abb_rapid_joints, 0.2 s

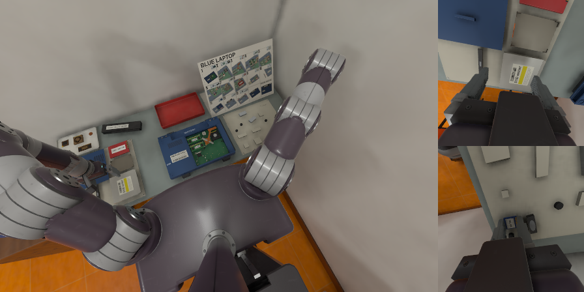R joints 55 76 -9 105 1 9 -145, 287 -507 19, 0 0 -100, 100 0 0, 26. L joints 30 39 30 100 1 12 -31, 362 361 102, 0 -1 -100, 0 -100 1, 94. Torso joints 814. Base. Camera -3 -25 863, 37 -16 -91, -40 -92 0
T_ROB_R: MoveAbsJ [54.6,75.7,-9.5,104.5,0.7,9.4,-145.2], vmax, fine, tool0;
T_ROB_R: g_MoveTo 26.4;
T_ROB_L: MoveAbsJ [30.1,38.6,29.8,100.0,1.3,11.8,-31.4], vmax, fine, tool0;
T_ROB_L: g_MoveTo 94.0;
Set_torso [814.2];
Set_base [0.0,0.0,0.0];

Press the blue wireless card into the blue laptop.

T_ROB_R: g_MoveTo 23.5;
